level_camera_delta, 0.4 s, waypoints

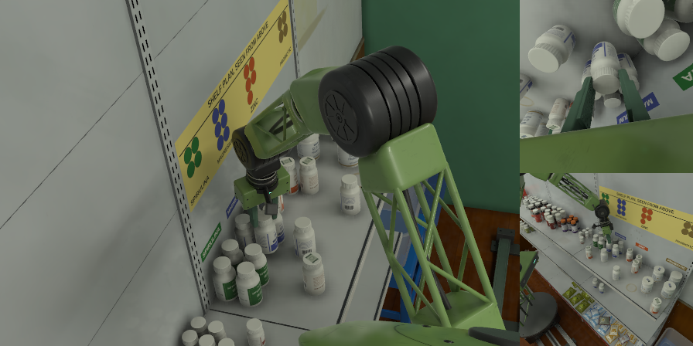R -110 1034 1158, -8 98 15, -89 0 -46, 36. Base. Camera 1145, -7 61 79, 99 11 0

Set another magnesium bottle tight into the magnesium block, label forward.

R500502501500524500492
